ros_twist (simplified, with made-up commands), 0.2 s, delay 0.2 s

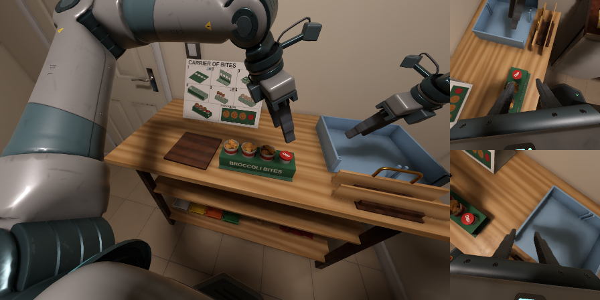R 683 -191 157, 33 27 -90, 64 -77 0, 50. L 503 34 219, 26 -37 -89, -82 -57 0, 59. Camera 131 34 459, 66 31 -68, 42 -91 0

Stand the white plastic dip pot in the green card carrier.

finished: true
